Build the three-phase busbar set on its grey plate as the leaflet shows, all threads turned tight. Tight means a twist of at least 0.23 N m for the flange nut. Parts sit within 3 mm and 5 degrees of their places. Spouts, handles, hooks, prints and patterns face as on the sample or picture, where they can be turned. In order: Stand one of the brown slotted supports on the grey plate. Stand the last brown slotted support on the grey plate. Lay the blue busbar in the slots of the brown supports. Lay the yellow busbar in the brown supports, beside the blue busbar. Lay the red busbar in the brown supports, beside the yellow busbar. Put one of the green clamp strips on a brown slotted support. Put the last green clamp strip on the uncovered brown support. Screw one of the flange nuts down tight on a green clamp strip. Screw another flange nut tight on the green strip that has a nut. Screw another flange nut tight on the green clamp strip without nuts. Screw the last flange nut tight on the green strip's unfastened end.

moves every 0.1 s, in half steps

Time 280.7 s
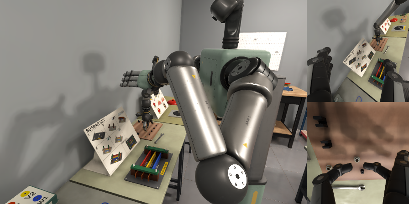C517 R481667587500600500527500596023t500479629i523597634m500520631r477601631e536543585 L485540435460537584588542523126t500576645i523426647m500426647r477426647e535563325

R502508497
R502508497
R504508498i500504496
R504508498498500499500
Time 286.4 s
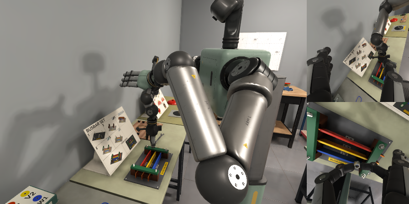C517 R496647489500600500483500598011t500483629i523589640m500512630r477586642e505548556 L485540435460537584588542523126t500576645i523426647m500426647r477426647e535563325

R519500391500484500500e437496392
R517500390499484502500e446496388
R517502394499486502500e456492385
R517506402500488500500e467496393
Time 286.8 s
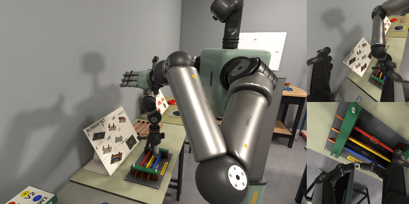C517 R500647465499600500471500596011t500483629i523589640m500512630r477586642e493547532 L485540434460537584588542523126t500576645i523426647m500426647r477426647e535563325

R514512411500488500500e481508404
R513518434500492500500
R510520459499494502500
R507520481
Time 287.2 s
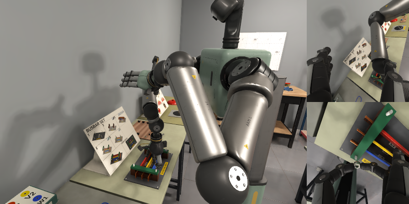C517 R502651450499600500465499594011t500483629i523589640m500512630r477586642e490550515 L485540434460536584588542523126t500576645i523426647m500426647r477426647e535563325

R502516497
R502508501498500499500
hold
hold
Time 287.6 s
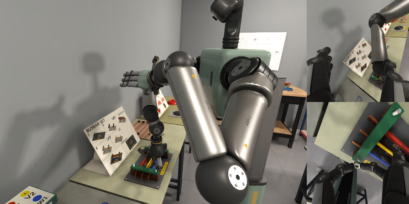C517 R502653449500600499465500594011t500483629i523589640m500512630r477586642e491552514 L485540434460536584588542523126t500576645i523426647m500426647r477426647e535563325

hold
hold
hold
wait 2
R501500505
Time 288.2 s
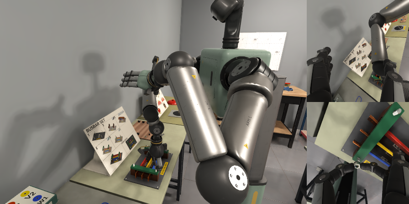C517 R502653449500600499465500594011t500483629i523589640m500512630r477586642e491552514 L485540434460536584588542523126t500576645i523426647m500426647r477426647e535563325

hold
hold
hold
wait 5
R502502504
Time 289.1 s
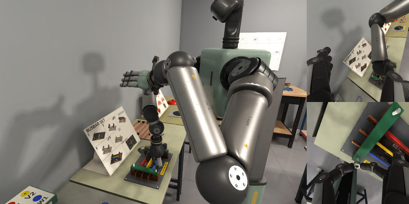C517 R502653449500600499465500594011t500483629i523589640m500512630r477586642e491552515 L485540434460536584588542523126t500576645i523426647m500426647r477426647e535563325

R500506504
R500508504502502501500
R500510504
R501510503
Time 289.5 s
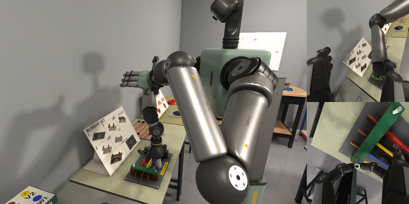C517 R502656450499600500465499594011t500483629i523589640m500512630r477586642e491553514 L485540434460536584588542523126t500576645i523426647m500426647r477426647e535563325

R503506502
R503504502
R503504502
R503504502
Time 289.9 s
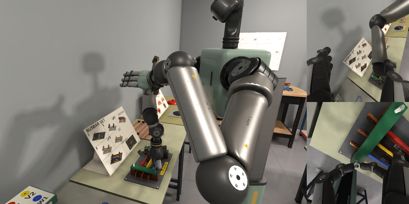C517 R502657450499600500465500594011t500483629i523589640m500512630r477586642e491553514 L485540434460536584588542523126t500576645i523426647m500426647r477426647e535563325

R503506502
R502506504
R501504503
R501504503
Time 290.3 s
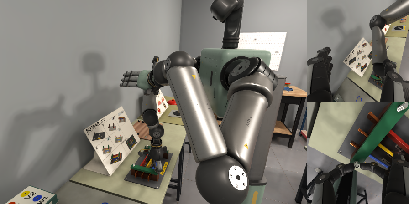C517 R502658450499600500465500594011t500483629i523589640m500512630r477586642e492554514 L485540434460536584588542523126t500576645i523426647m500426647r477426647e535563325

R502504501
R502504501
hold
hold
R501498503
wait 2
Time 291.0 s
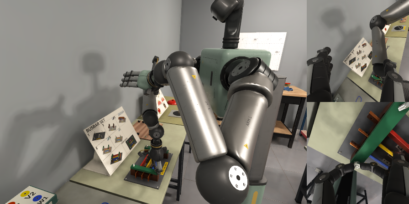C517 R502659450499600500465500594011t500483629i523589640m500512630r477586642e492555514 L485540434460536584588542523126t500576645i523426647m500426647r477426647e535563325

hold
hold
R502500501503516502500t500506497i500499501m500493497
R500500500508534502500t500507495m500490495
R501500498509562501500t500508495
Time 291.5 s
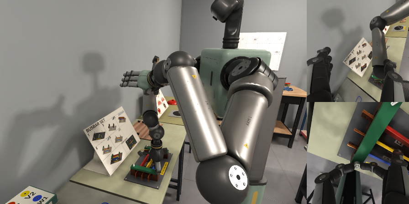C517 R502659450499600504483496598011t500483629i523588641m500512631r477586642e492556512 L485540434460536584588542523126t500576645i523426647m500426647r477426647e535563325

R501500498506588501500m500489495e500502479
R503500499504598500500i500501499e498496487
R503500499502602501500e498496496
R503500499500602500500
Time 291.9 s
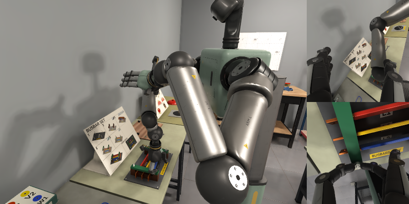C517 R502659450503600505553494585011t500484628i523585642m500513631r477586642e492556510 L485540434460536584588542523126t500576645i523426647m500426647r477426647e535563325

R501500498500602500500e506514513
R501500498500602500500e503504511
R501500498501602503500t500507497m500488493
R499500497501602503500
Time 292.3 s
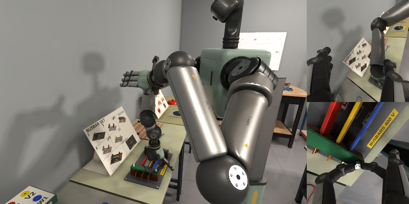C517 R502659449505600502597495525011t500485628i523584643m500513631r477586642e493558513 L485540434460536584588542523126t500576645i523426647m500426647r477426647e535563325

R499500497500602500500
R499500497500602500500e507510520
R499500497499600502500e501500514
R499502497499602502500
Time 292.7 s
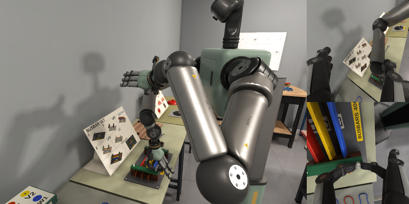C517 R502659449505600497588495452011t500485628i523584643m500513631r477586642e495561518 L485540434460536584588542523126t500576645i523426647m500426647r477426647e535563325

R498500499500602500500
R498500499500602500500e516524516
R498500499501602503500e504504509
R497500501501602503500e503502506
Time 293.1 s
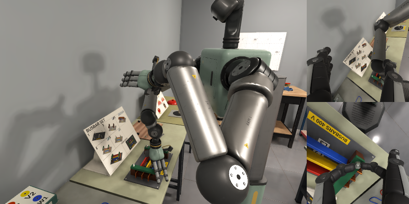C517 R502659449501600495530495405011t500485629i523584643m500513631r477586642e497565522 L485540434460536584588542523126t500576645i523426647m500426647r477426647e535563325

R497500501500602500500
R497500501500602500500e502504504
R496500502499602502500
R496500502498602503500e500500500
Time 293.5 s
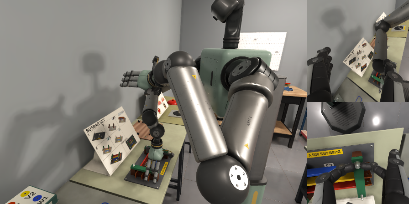C517 R501659449497600494457493410011t500485629i523584643m500513631r477586642e499567523 L485540434460536584588542523126t500576645i523426647m500426647r477426647e535563325

R498500503497602505500e500500500
R500502504492602509500
R500502504489598515500t500505498i500503498m500490495e517524507
R502500504492574514500t500501500i500501499m500497499
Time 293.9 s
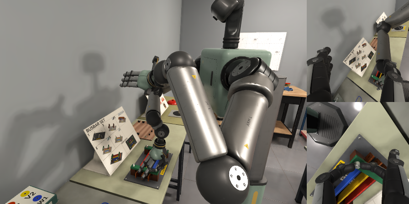C517 R501659449485599494409484462010t500485628i523584643m500513631r477586642e500569524 L485540434460536584588542523126t500576645i523426647m500426647r477426647e535563325

R502500504497544510500t500499500i500501500m500501500
R501498503499508502500
R501496503502474497500t500498500i500502499m500501500
R499496502506436490500m500502500
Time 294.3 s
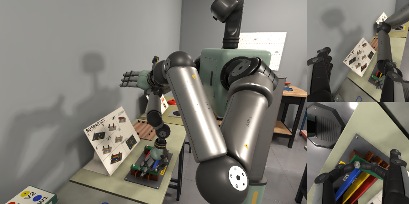C517 R501659449485599494410484459013t500483629i523585643m500514631r477586642e501570523 L485540434460536584588542523126t500576645i523426647m500426647r477426647e535563325

R499496502509408484500t500496500i500504498m500504500r500503498
R500496500507398488500t500495500i500508495m500506499r500507495e477464491
R500498500504396493500i500507496r500511492
R500498500502394497500t500498500i500511492r500512491
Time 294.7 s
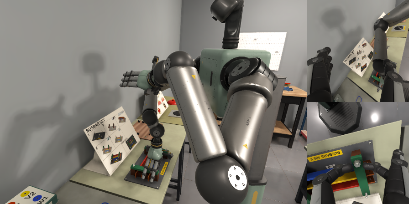C517 R501659449497600494463494407022t500479629i523590639m500519631r477593637e497563522 L485540434460536584588542523126t500576645i523426647m500426647r477426647e535563325

R501498498500394500500i500507495m500501500r500510492
R502498501498394499500i500508494e485468487
R502498501498396499500i500507494r500504497
R502498501498394499500
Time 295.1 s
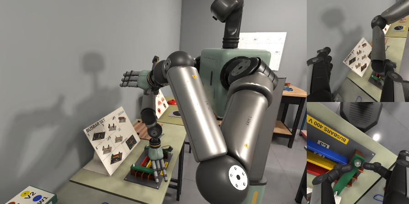C517 R501659449502600494540494409023t500479628i523599633m500520631r477602630e493557519 L485540434460536584588542523126t500576645i523426647m500426647r477426647e535563325

R502500501500394500500r500501499
R502498501500394500500i500504496e485466470
R502498501498394499500r500502498
R502498501498394499500
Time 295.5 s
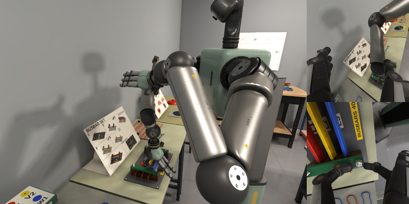C517 R501659449506600498593494465023t500479629i523599632m500520631r477600631e490550514 L485540434460536584588542523126t500576645i523426647m500426647r477426647e535563325

R503498502500396500500e489466464
R503498502500394500500
R503498502498394499500
R502498501498394499500
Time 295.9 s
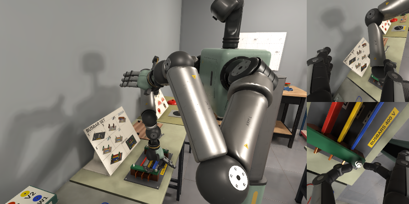C517 R502659449505600503591494542023t500479629i523599632m500520631r477601631e488543506 L485540434460536584588542523126t500576645i523426647m500426647r477426647e535563325

R502498504500396500500e497482473
R502500504500396500500e499492481
R502500504498394499500e501500491
R501498503498396499500e501496487
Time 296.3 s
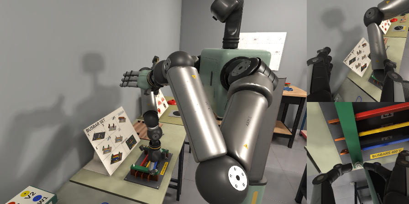C517 R502659449502600506535494594023t500479629i523599632m500520631r477601631e488541501 L485540434460536584588542523126t500576645i523426647m500426647r477426647e535563325

R502498504502394501500e501496482
R503498502508392502500
R504498500514394504500t500502500m500498500r500502498e505498455
R502498501516396505500t500505500m500495500e507510467
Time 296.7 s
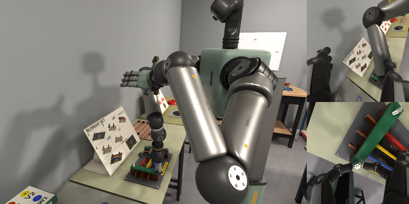C517 R502659450493599512458486590022t500479629i523599632m500519631r477601631e489539494 L485540434460536584588542523126t500576645i523426647m500426647r477426647e535563325

R503500502513400505500e507520483
R502500504507422504500m500495500e504520500
R501500505501452503500t500503500m500495500
R500498504499476502500t500500501m500495500
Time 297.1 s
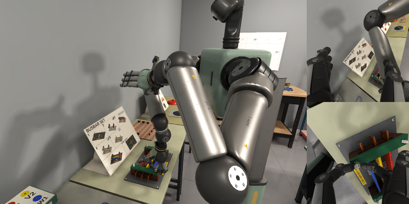C517 R502659449484598511421481558013t500482629i523599632m500513631r477600631e489542493 L485540434460536584588542523126t500576645i523426647m500426647r477426647e535563325

R500498504t500500499i500503497m500498498r500502498
Rt500503497i500501500m500496496r500499501
R501500503t500506496i500497502m500493495r500496503
Ri500494504m500493496r500493505
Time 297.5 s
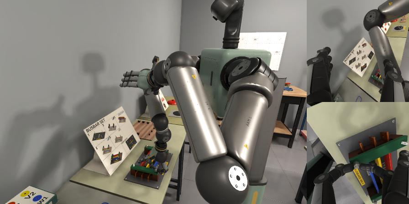C517 R501659450484598511420481557011t500482629i523597634m500511628r477598634e489542493 L485540434460536584588542523126t500576645i523426647m500426647r477426647e535563325

Rt500508496i500494505m500491496r500493506
R501500503500506500500i500493505r500493505
R503500502501520498500i500493504r500493504
R504500500499542497500i500494504r500493504
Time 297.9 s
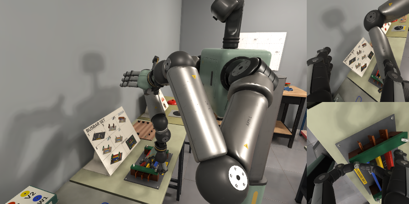C517 R502659450486598513426481565010t500483629i523589640m500511629r477589640e489542493 L485540434460536584588542523126t500576645i523426647m500426647r477426647e535563325

R504500500494574494500i500493504r500493504
R504500500490598494500i500493504r500493504
R503500502484606495500
R504500500485606498500
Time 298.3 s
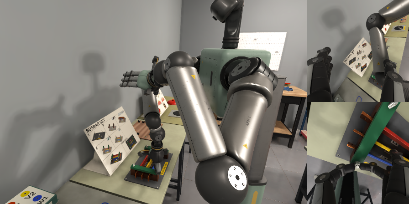C517 R502659450498600509486491599009t500484628i523582643m500511629r477582644e490548502 L485540434460536584588542523126t500576645i523426647m500426647r477426647e535563325

R505502499491606499500t500505498i500497501m500490495r500497501
R504502498497608501500
R504502498499604502500i500497501r500497501
R504502498500604500500
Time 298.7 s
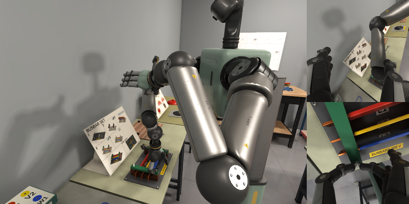C517 R502659450504600505560494580008t500485628i523579644m500511629r477579645e492555510 L485540434460536584588542523126t500576645i523426647m500426647r477426647e535563325

R502502497500608500500e507516516
R499502497502608501500e503506511
R499502497502604501500
R499502497502606501500
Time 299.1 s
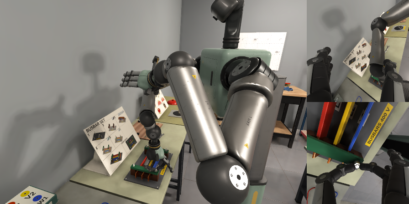C517 R502659449507600501599493513008t500485628i523579645m500511629r477578645e493558514 L485540434460536584588542523126t500576645i523426647m500426647r477426647e535563325

R499502497501606503500e512522523
R498502499501606503500e504504516
R498502499502608501500
R498502499502606501500
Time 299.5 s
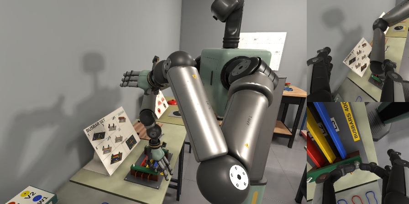C517 R502659449505600497579494438008t500485628i523579645m500511629r477578645e495561519 L485540434460536584588542523126t500576645i523426647m500426647r477426647e535563325

R499502502502604501500e514524520
R499502502501606503500e506510513
R499502502501608503500e504504509
R500502504502608501500
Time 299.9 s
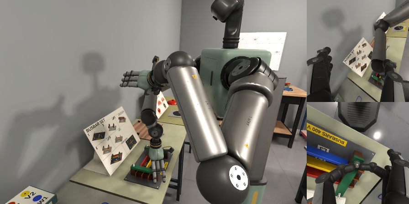C517 R502659449500600494511494401007t500485628i523579645m500510629r477578645e497564522 L485540434460536584588542523126t500576645i523426647m500426647r477426647e535563325

R500502504500606500500m500490494e502504504
R500502504499604502500e500502500
R501502505498606503500e498498499
R501502505496608507500e503506502
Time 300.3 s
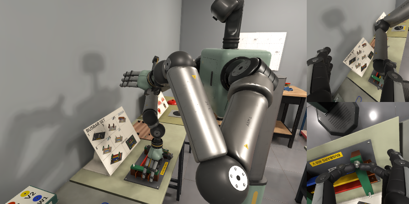C517 R501659449495600494438492422008t500485628i523579645m500510629r477578645e498565522 L485540434460536584588542523126t500576645i523426647m500426647r477426647e535563325

R504502505493606512500
R506502506492594514500t500502499m500493497
R504502505493568512500t500501500m500499499
R505502503497534505500t500499500m500500499e504508493
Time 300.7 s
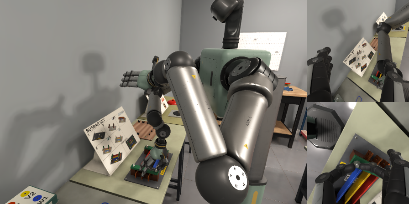C517 R501659449484599495406483471008t500485628i523578645m500511629r477578645e501570523 L485540434460536584588542523126t500576645i523426647m500426647r477426647e535563325

R503500502500498500500m500501500
R501500503503462495500t500498500
R501498503507426488500t500498500m500501500
R500498500508402486500t500495500m500504500
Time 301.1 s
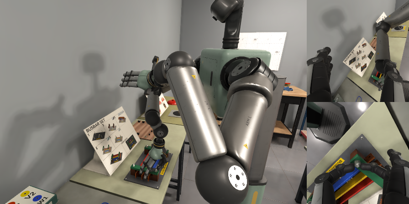C517 R501659450491599495422490438011t500484628i523578645m500513629r477578645e499568523 L485540434460536584588542523126t500576645i523426647m500426647r477426647e535563325

R501498498506392490500i500511494m500507501r500511494e480464491
R501498498503392495500t500496501i500514492m500507502r500514492
R500498500501392498500i500514492r500514492
R502500501498394499500i500512492m500502501r500513492e483468490
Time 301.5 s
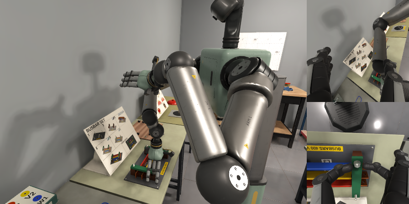C517 R501659449499600494490494401022t500480629i523592637m500519631r477591638e495561521 L485540434460536584588542523126t500576645i523426647m500426647r477426647e535563325

R502498501498392499500i500510493r500510493
R502498501498394499500i500509493r500509493
R502498501498390499500
R502498501498392499500e485466473
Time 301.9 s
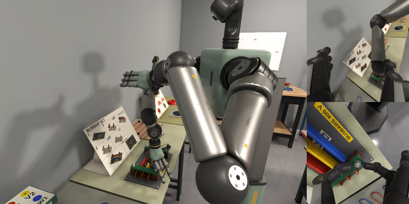C517 R502659449504600496565494424023t500479629i523601630m500519631r477601630e492554517 L485540434460536584588542523126t500576645i523426647m500426647r477426647e535563325

R502498501498392499500r500502498
R502498501498392499500i500501499
R503498499498394499500
R502498501500392500500e490466457
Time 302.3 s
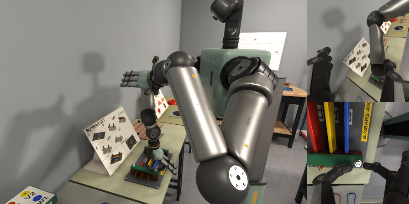C517 R502659449506600500600494494023t500479629i523602629m500519631r477602629e489547510 L485540434460536584588542523126t500576645i523426647m500426647r477426647e535563325

R502498504500394500500
R502498504498392499500
R503500502498392499500e498484476
R503500502498392499500e500498484
